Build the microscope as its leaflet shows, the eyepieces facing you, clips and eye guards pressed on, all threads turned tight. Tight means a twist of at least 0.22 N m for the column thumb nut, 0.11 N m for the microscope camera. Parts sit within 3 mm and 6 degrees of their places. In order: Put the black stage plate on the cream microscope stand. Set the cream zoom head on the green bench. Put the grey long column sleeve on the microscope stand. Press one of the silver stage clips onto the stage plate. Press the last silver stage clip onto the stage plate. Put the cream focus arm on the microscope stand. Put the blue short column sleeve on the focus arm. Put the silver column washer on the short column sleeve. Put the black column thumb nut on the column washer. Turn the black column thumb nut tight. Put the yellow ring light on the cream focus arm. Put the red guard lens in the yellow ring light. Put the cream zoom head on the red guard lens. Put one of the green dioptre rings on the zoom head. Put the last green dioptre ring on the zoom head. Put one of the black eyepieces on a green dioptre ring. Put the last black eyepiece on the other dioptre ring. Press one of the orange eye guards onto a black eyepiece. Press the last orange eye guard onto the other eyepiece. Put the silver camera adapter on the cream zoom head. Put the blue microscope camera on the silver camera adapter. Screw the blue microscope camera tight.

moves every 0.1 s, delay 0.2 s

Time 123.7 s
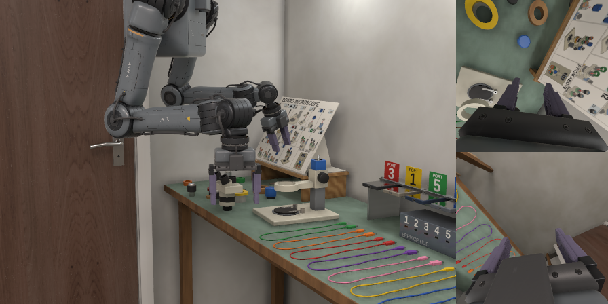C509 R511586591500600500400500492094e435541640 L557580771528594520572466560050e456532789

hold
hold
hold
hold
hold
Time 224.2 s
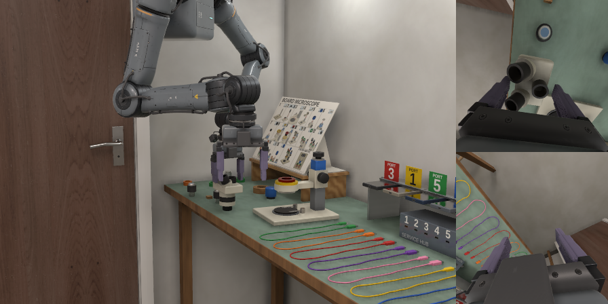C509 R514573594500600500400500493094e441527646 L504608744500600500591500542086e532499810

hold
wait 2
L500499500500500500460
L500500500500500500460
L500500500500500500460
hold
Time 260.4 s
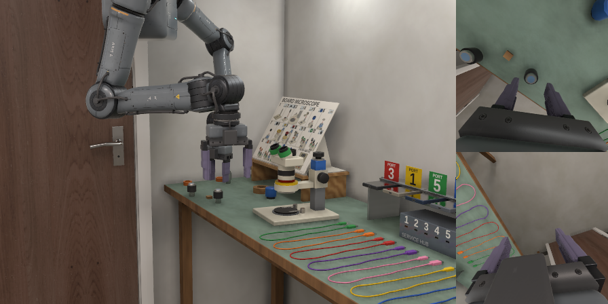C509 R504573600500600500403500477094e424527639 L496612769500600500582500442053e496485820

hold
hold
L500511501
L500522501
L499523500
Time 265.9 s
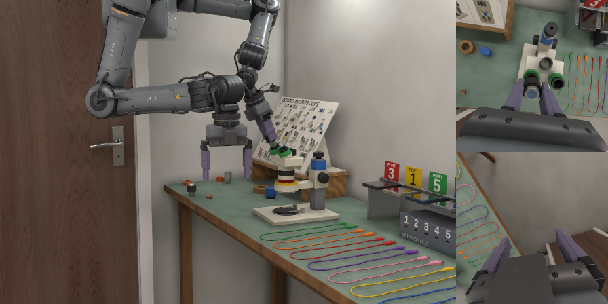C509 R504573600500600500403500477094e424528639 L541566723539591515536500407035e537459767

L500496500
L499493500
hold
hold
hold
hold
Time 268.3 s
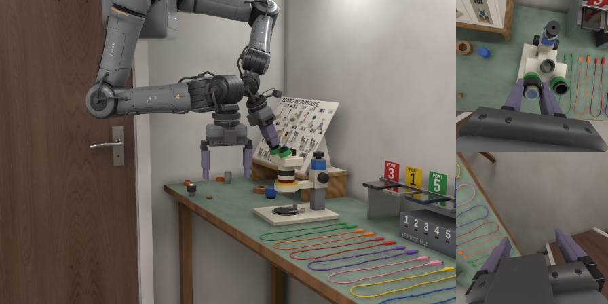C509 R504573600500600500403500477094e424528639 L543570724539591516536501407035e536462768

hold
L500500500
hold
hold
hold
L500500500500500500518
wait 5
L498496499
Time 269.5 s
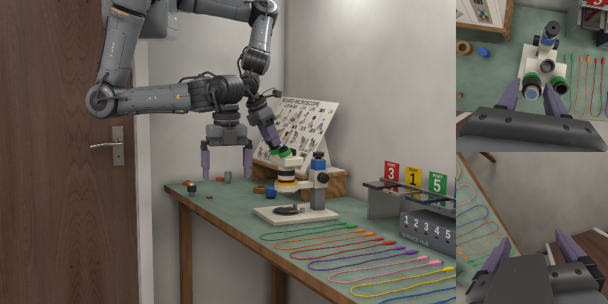C509 R504573600500600500403500477094e424528639 L543570724539591516536501407053e536462768

L494486498
L490477499
L489471505499498500500e503477502
L488476516498496501500e501472508
L486494530496492503500e496486529
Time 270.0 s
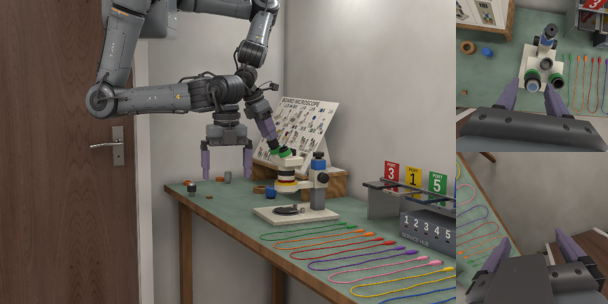C509 R504573600500600500403500477094e424528639 L540563723539591515536500407053e537459768

L484510538493487504500e489505551
L485516538492485505500e483511557
L487517534492485505500e478512554
L488516531493484504500e475515552
L485517530493484505500e468519552
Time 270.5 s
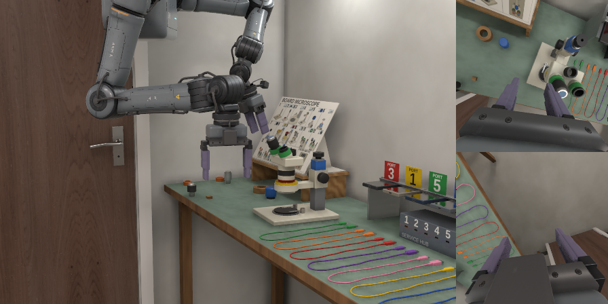C509 R504573600500600500403500477094e424528639 L532563741530595512555493417053e533454787

L484517530493484505500e465515549
L484517530494484505500
L482517528494484506500
L480517527494484506500
L479517527495484506500e464509530
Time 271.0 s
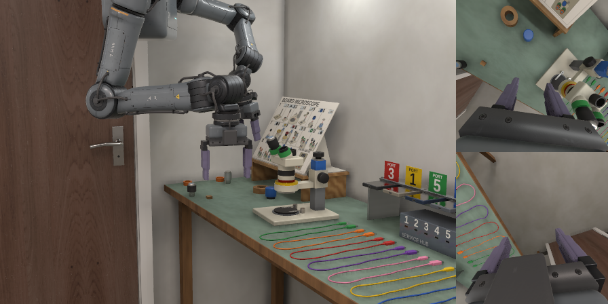C509 R504573600500600500403500477094e424527639 L524573757518598508579491439053e517462813

L478517525495483506500
L476517524496483506500
L475516523496484506500
L473517522497483505500
L471518522498483503500
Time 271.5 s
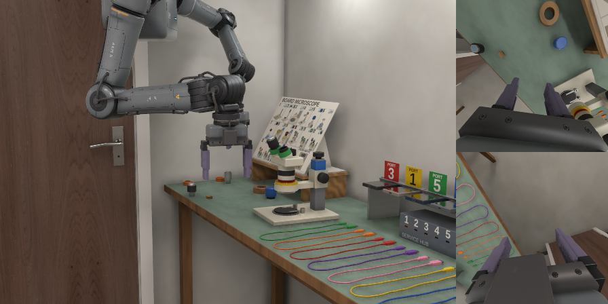C509 R504573600500600500403500477094e424528639 L511582771504600502595496468053e499465828

L470518520499482502500
L469518520500482501500e472505511
L469517519500482500500e474504509
L467517517500482499500
L467518515500482499500
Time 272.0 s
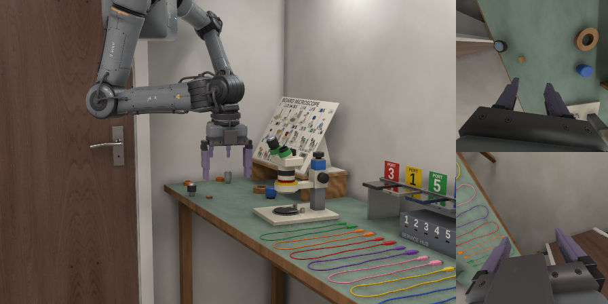C509 R504573600500600500403500477094e424528639 L495592783499600500600501502053e485467835

L467520515500482500500
L466522516500483500500e484509502
L467525515500485500500
L472527512500490500500
L482527507500495500500
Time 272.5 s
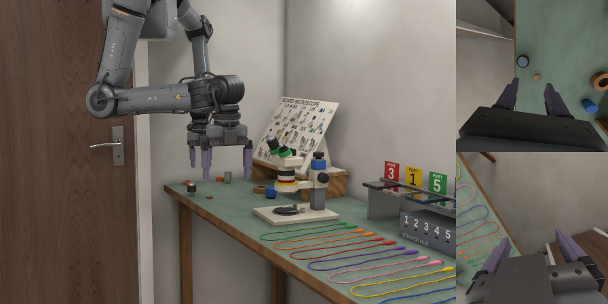C509 R504573600500600500403500477094e424528639 L476603792500600500594500535053e475470837

L491524504500498500500
L497517501
L500508500
hold
hold
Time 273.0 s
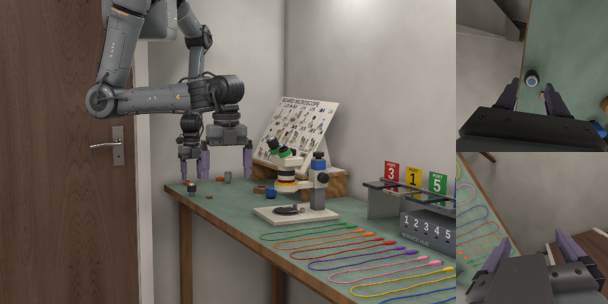C509 R504573600500600500403500477094e424528639 L469615795500600500591500542053e475479834

L499511500
L498523501
L498524500
L500518500
L501510501
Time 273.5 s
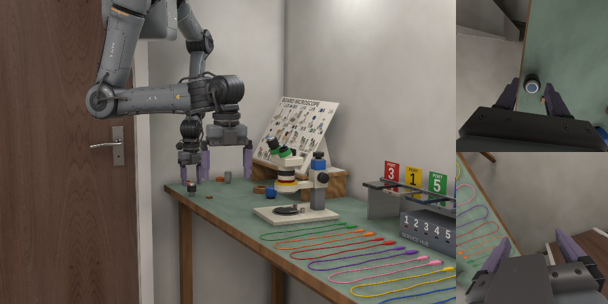C509 R504573600500600500403500477094e424528639 L469622795500600500591500542053e476483832

hold
hold
hold
L500500500499500500460
L500500500499500500460
L499500500500500500460
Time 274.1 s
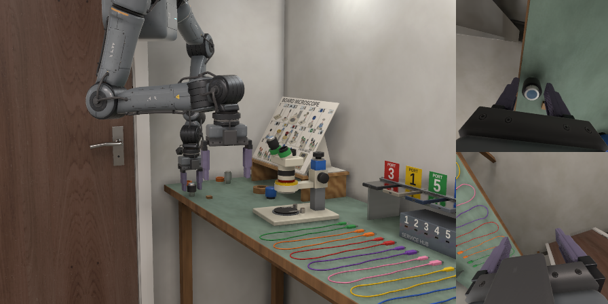C509 R504573600500600500403500477094e424528639 L469626795500600500591500542053e477487829

hold
L500500499500500500460
L500499500500500500465
L501498500
L501488499
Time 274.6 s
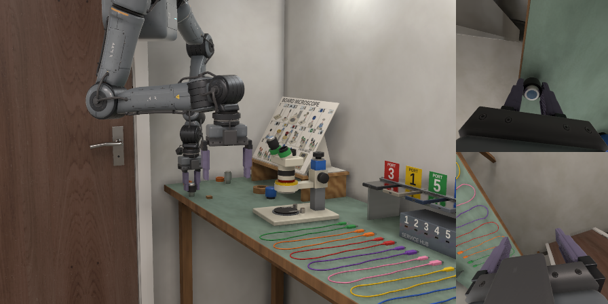C509 R504573600500600500403500477094e424528639 L469626795500600500591500542035e477487829

L502476496e491482512
L506468488500503500500
L510466476500506500500
L515468466500510500500
L516471462500514500500
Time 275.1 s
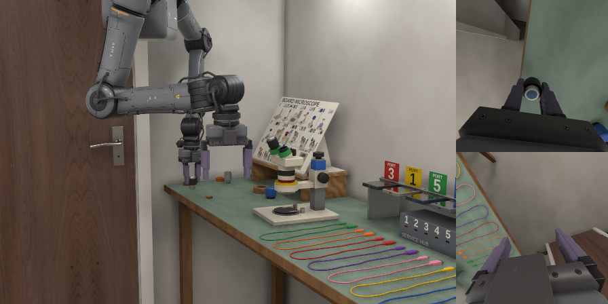C509 R504573600500600500403500477094e424528639 L470616793500600500592500540035e474481833

L516473460500517500500
L517474460500518500500
L518476461500518500500e525507487
L519476461500519500500
L520476462500519501500
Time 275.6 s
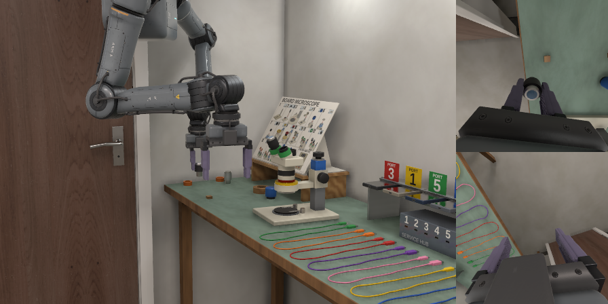C509 R504573600500600500403500477094e424528639 L479600772500600500599500514035e480479832

L521476463500518500500
L522476466502517498500
L523476468503517497500e539508467
L525477469503517495500e541504462
L527478470504517494500e543499458
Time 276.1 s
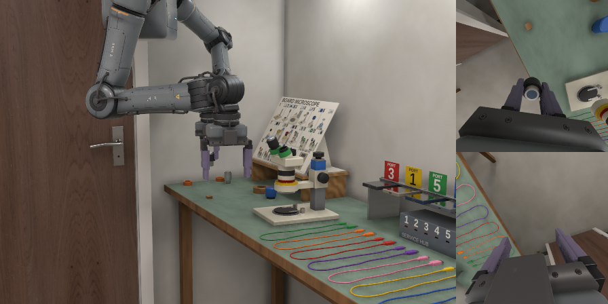C509 R504573600500600500403500477094e424528639 L490587752502600500598499479035e497484821

L527478471505517494500e546492452
L528477472505516494500e548479447
L529477474505516494500e547466444
L531477475506517494500e542457443
L532478476507516495500e533453443
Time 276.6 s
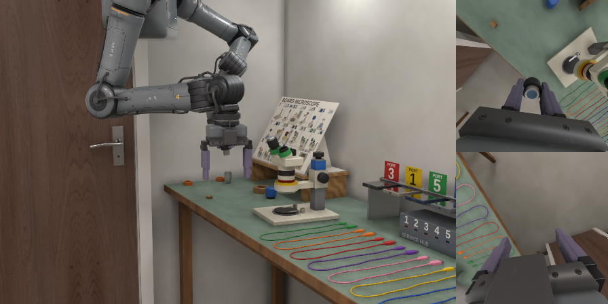C509 R504573600500600500403500477094e424527639 L505574735513599505585491448035e521480796

L532478477507516495500e524451447
L533477478507516495500e514459456
L533477479507516495500e507462461
L534479478507516495500e505465466
L537481477508515495500
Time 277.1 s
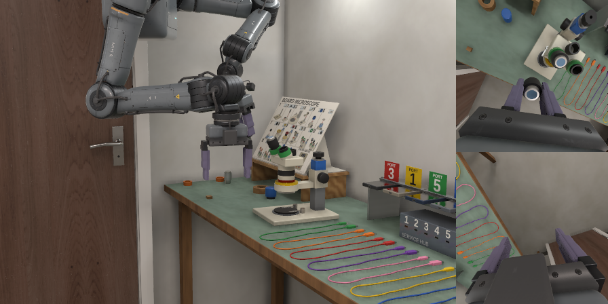C509 R504573600500600500403500477094e424527639 L523561722526596511564491423035e537456767

L539488476507513496500
L537497476506511497500
L524512485504507498500
L510524494501504499500
L504525500500502499500
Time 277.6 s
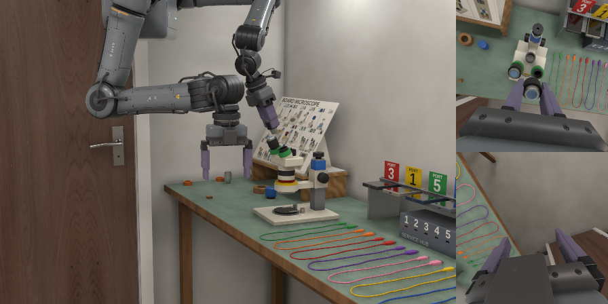C509 R504573600500600500403500477094e424528639 L543553709537592515541499409035e538445752

L504518502e499518503
L502509501e499511503
hold
hold
hold
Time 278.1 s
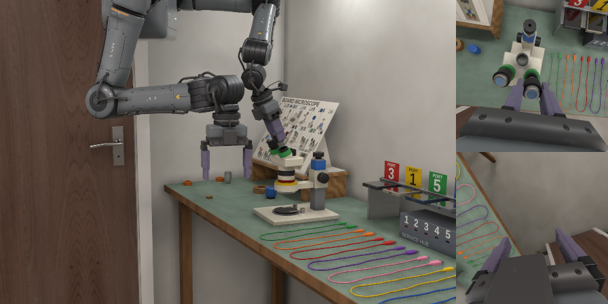C509 R504573600500600500403500477094e424528639 L547564708539591515537500407035e538453750

hold
L500502500
L501504501
L501505501
L502504501
L502503500
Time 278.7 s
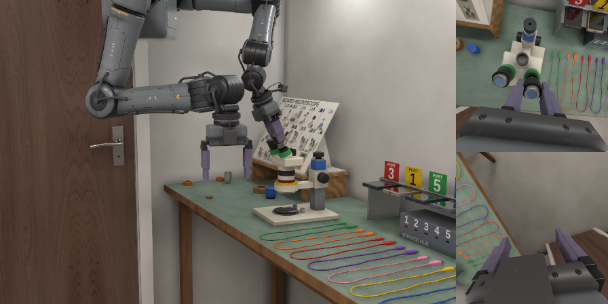C509 R504573600500600500403500477094e424528639 L547565708539591515537500407035e538454750

L502503500
L501503500
L501504501
L502505501
L502505501
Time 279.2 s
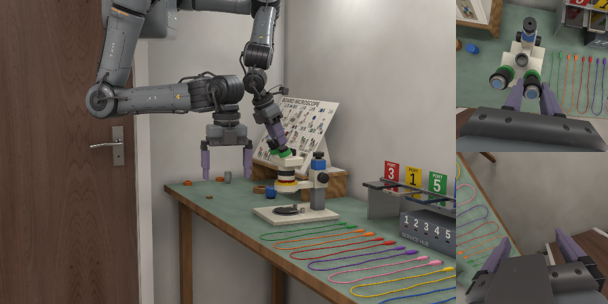C509 R504573600500600500403500477094e424528639 L548567708539591515537500407035e537455750

L502505501
L502505501
L502504501
L501504501
hold
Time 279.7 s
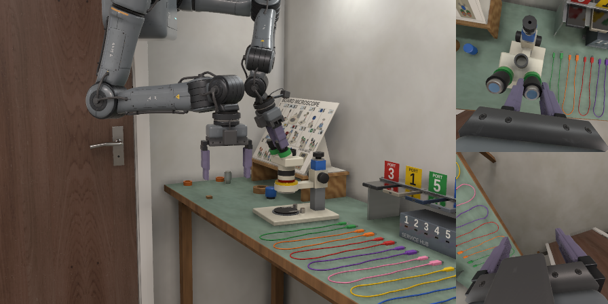C509 R504573600500600500403500477094e424528639 L549570709539591515537500407035e537457751

L500500500
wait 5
L500500500500500500511
hold
hold
hold
hold
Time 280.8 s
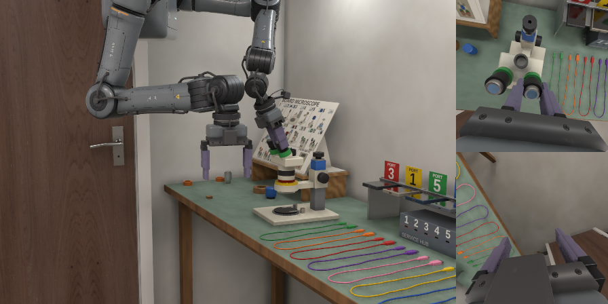C509 R504573600500600500403500477094e424528639 L549570709539591515537500407035e537457751

hold
L499499500
L496490498
L492479497500499500500
L492471500499497500500
L493468504498494500500
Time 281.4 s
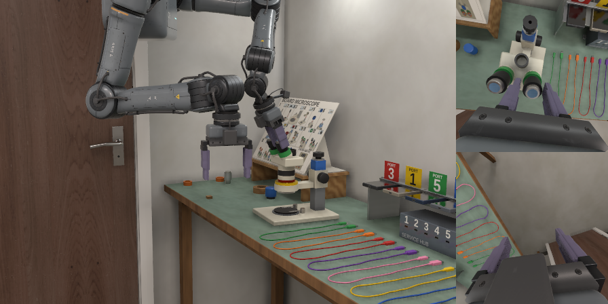C509 R504573600500600500403500477094e424528639 L548568709539591515537500407046e537456751

L497476513496490499500
L500490521495486499500
L501498524494484499500
L501501524493483499500
L501502524493483499500e497499526
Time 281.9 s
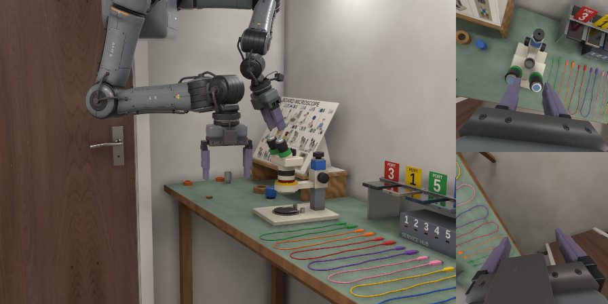C509 R504573600500600500403500477094e424528639 L546556713538591516551494414046e538449758

L502503524494484499500
L502503523494484498500
L501504523494483498500
L501504523494484499500
L502504523494484499500
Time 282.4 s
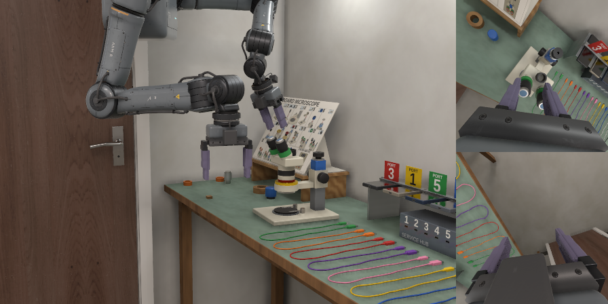C509 R504573600500600500403500477094e424527639 L546557727535592516575483436046e537449773

L502504524494483499500
L501504523494483499500
L502504523494484498500
L502504524495484498500e490500524
L501505527495486499500e487499527
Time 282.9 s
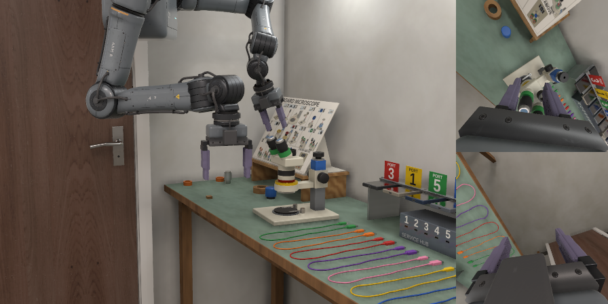C509 R504573600500600500403500477094e424527639 L547559740532593516591475466046e532451789

L502505528496489499500e485500528
L501504520498493500500
hold
hold
hold
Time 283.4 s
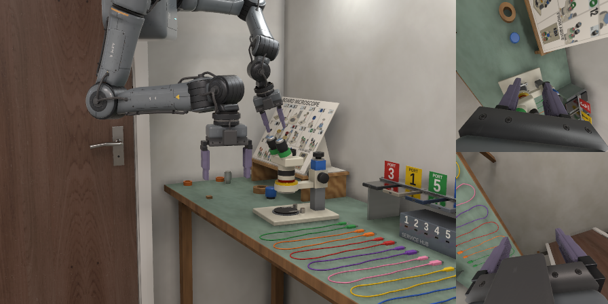C509 R504573600500600500403500477094e424528639 L548561753530594516595471490046e526452802

hold
B504498507
B511495519
B519492533
L502499500 B526489545
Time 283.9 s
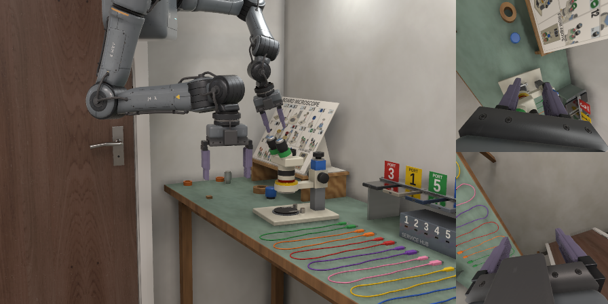C509 R505573600500600500403500476094e425528638 L548562753530594516595471491046e526452802

B533486556
B538484565
B540483570
B541483572
B541483571
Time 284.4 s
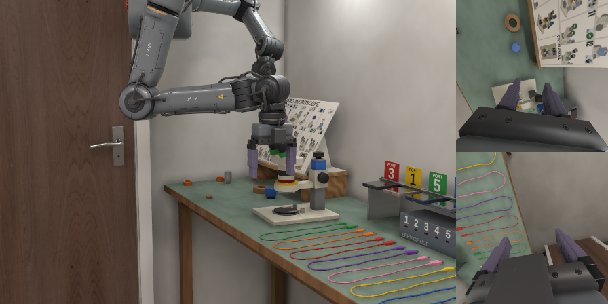C509 R538573607500600500409500459094e452528630 L551561766527594521595471508046e520452810

B539484568
B536486561
B530488551
B523490540
B515493527
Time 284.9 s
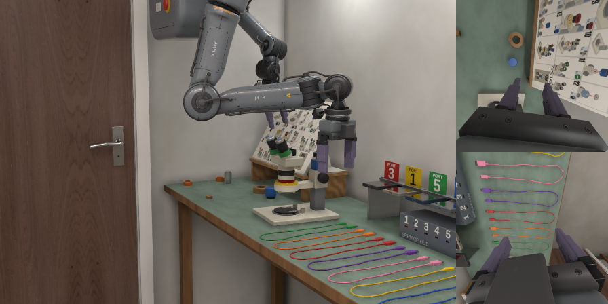C509 R580573627500600500423500437094e491528627 L552561784520594527590471533046e510452818

B507497513
hold
hold
hold
hold
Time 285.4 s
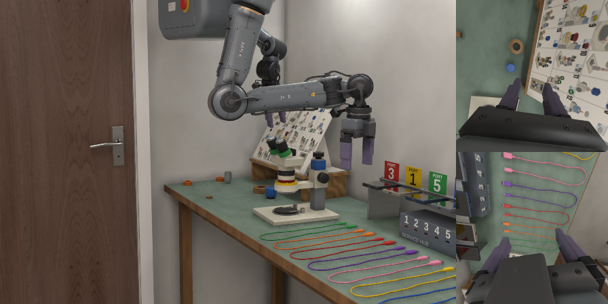C509 R593573637500600500429500430094e505528628 L551561790518594529587471541046e506452821

hold
L488509513499496499509e479509509
L476518525498491498500e458518517
L472520527497487498500e458515515
L477517523496484497500e465509510
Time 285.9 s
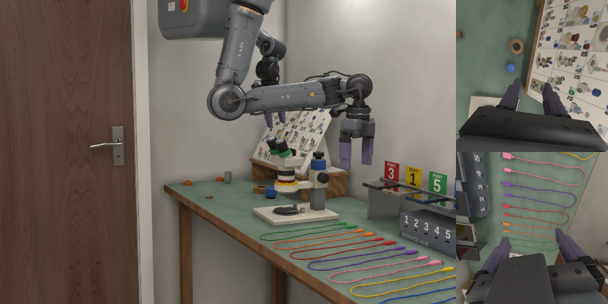C509 R593573636500600500429500430094e504528628 L549563792518594529585471543046e503453822

L482515519496483496500e471505508
L482514517496482496500
L483513516496482497500
L484512516496482497500
L484512516496482497500
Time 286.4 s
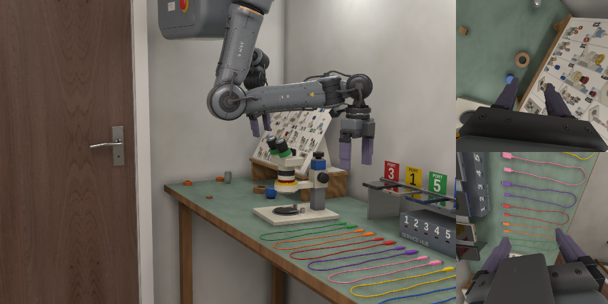C509 R593573637500600500429500430094e504528628 L537572805515595527567470568055e484459828

L484513515496483497500
L484513515497483496500
L483512514497482497500
L482512514497482497500
L482513514497482497500e488501500
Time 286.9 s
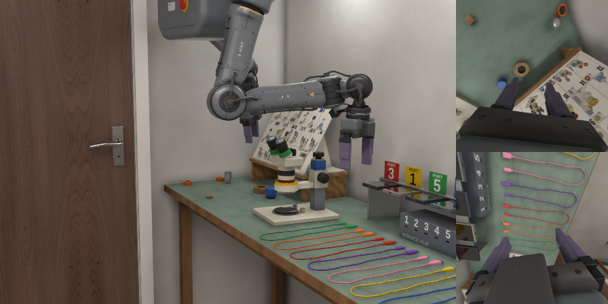C509 R593573637500600500429500430094e504528628 L528579813512596525538473588055e473462829

L482513513497482497500
L483512513497482497500
L481513512497482498500
L481513513497482498500
L481512512498482498500
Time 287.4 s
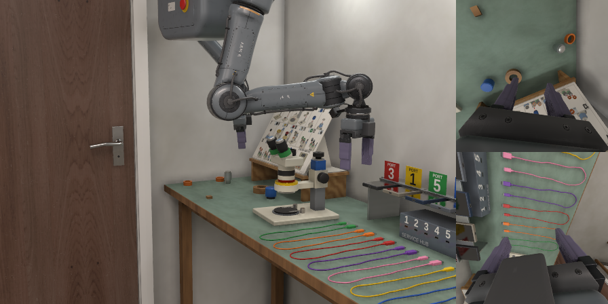C509 R593573637500600500429500430094e504528628 L518586821509597522503477597055e465463829

L480512511498482498500
L481513511498482497500
L481513511498482497500
L480512511498482498500
L480512510498482498500
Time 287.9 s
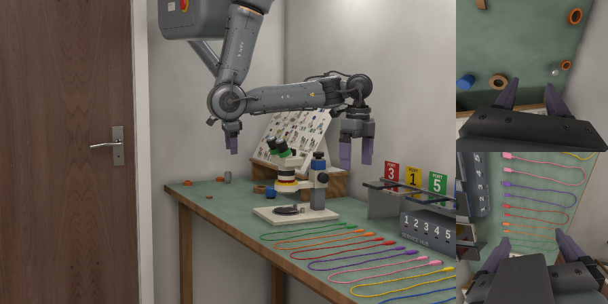C509 R593573637500600500429500430094e504528628 L507594827505598520468482593055e459465828

L480513509499482497500
L479513509499482497500e495502499
L479512509499482497500
L480512509499482497500
L479513508499482497500
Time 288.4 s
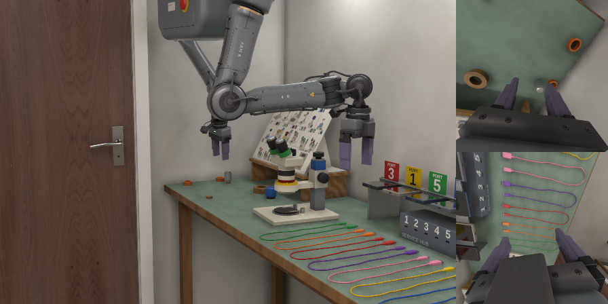C509 R593573637500600500429500430094e504528628 L496601833503598519437487577055e455467827

L479512507499482497500
L478512507499482497500
L478513507499482497500
L479512506499482497500
L479512506499482497500
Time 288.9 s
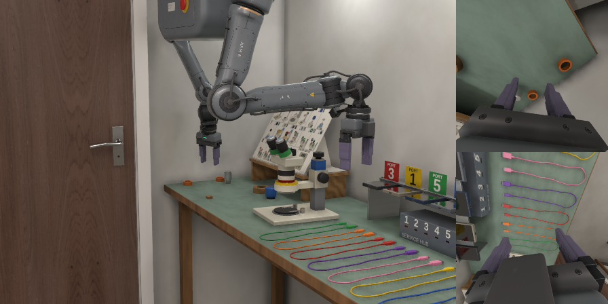C509 R593573637500600500429500430094e504528628 L484608838502598518414493550055e451470826

L475514508500482497500
L473516508500483497500
L471517509499486498500
L471518509499490499500
L479518507500495499500
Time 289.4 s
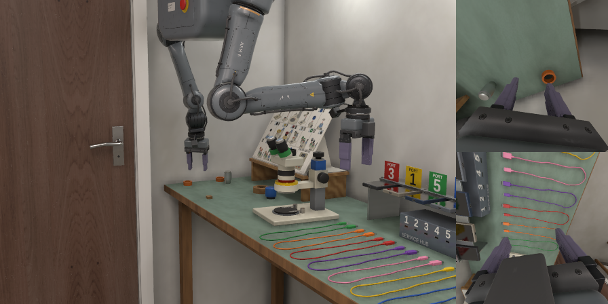C509 R593573637500600500429500430094e504528628 L471615842502598518402499518055e448474824

L489516505
L497510502
L500503501
hold
hold
